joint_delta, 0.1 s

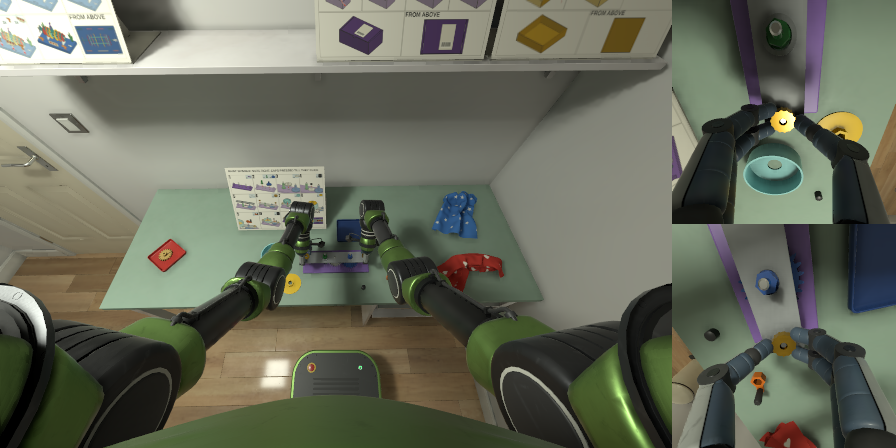R joints -10 30 42 11 -110 17, 540 -123 873, 0 -2 -100, 99 -12 0, 18, tips 0 -20 145, 12 15 146, -12 15 146. L joints -11 28 45 3 -112 4, 534 126 872, 2 -1 -100, -99 13 -2, 18, tips 0 19 145, 12 -17 147, -12 -16 146. Torso joints 803. Base. Head 0 57. Camera 104 -1 1795, 54 0 -84, 0 -100 0

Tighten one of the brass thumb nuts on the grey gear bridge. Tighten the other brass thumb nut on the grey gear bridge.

R545444592697579818485t500513495i500491497m500492496 L452485525279530161485t500487495i500510497m500507498 B500500500
